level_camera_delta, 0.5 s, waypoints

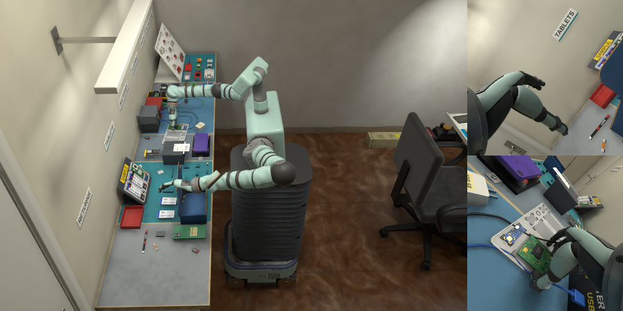R -361 1441 1892, 0 100 0, -9 0 -100, 38, tips 12 4 95, 13 74 96, 6 36 62. L -254 1176 1083, -56 83 -6, 82 55 -16, 81, tips 13 10 103, 18 -89 104, 3 -89 105. Base. Camera 1450, 0 66 75, 100 0 0

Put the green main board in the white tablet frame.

R500508500500500500501t501500501i500500501m500500500 L501500500 B500500500
